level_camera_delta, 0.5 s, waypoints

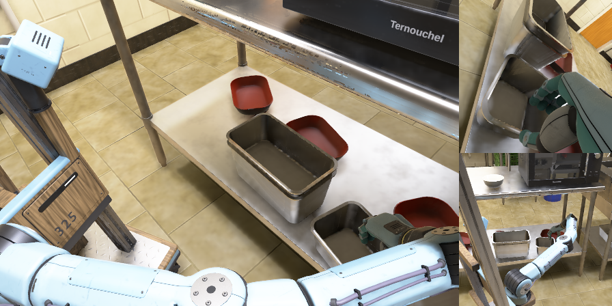R 254 720 383, 4 99 11, -34 -9 93, 39, tips 15 20 124, 21 74 125, 4 74 125, -13 74 122, -27 76 109. Camera 866, -7 71 70, 100 10 0

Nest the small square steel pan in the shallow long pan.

R504571497500498500501t500500500i500500501m500501500r500500500l500500500
